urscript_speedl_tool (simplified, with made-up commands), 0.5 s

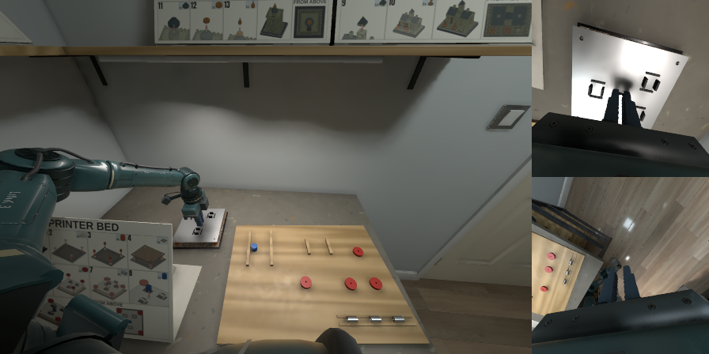R 526 309 0, 1 100 0, 65 -1 -76, 12. L -256 542 464, -1 100 0, -1 0 100, 7. Base. Camera 590, 0 58 82, 100 0 0

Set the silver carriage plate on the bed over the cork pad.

right: speedl(in_tool([0.000, 0.000, 0.000, 0.00, 0.00, 0.00]), a=5)
right: rq_move(227)
left: speedl(in_tool([0.000, 0.000, 0.018, 0.00, 0.00, 0.00]), a=5)
left: rq_move(255)
set_base([0.000, 0.000, 0.000])
